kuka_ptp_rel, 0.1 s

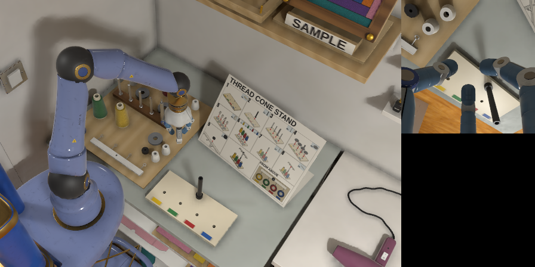R joints -29 24 -50 115 24 51 44, 451 -87 191, 1 0 -100, 21 -98 0, 29, tips 0 -22 147, 20 12 146, -19 11 146. Torso joints 581. Base. Camera -275 -647 1439, 50 32 -80, 59 -81 4

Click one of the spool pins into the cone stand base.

PTP_REL {A1 -0.02, A2 -0.02, A3 2.72, A4 -0.99, A5 -1.22, A6 0.00, A7 -5.66}
